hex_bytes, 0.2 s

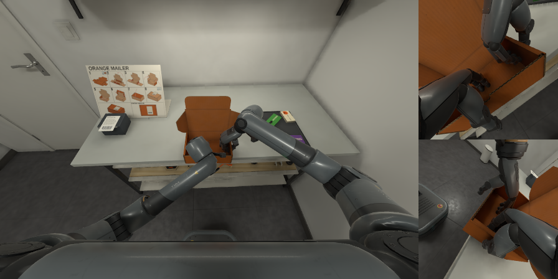R 106 585 399, 21 98 0, -98 21 0, 4, tips 17 39 122, 25 60 124, 6 60 124, -14 61 120. L -21 602 356, 0 99 -11, 0 -11 -99, 78, tips 16 0 124, 28 -94 125, 6 -94 124, -17 -93 121. Base. Head 0 52. Camera 1445, 0 79 62, 100 0 0

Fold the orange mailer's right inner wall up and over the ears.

7FD7F27CA75D7E7806FFF8008008008008008008008008008017F180284A81E750A1D80780939480080080080080D7FD800800800800800800800800800800800
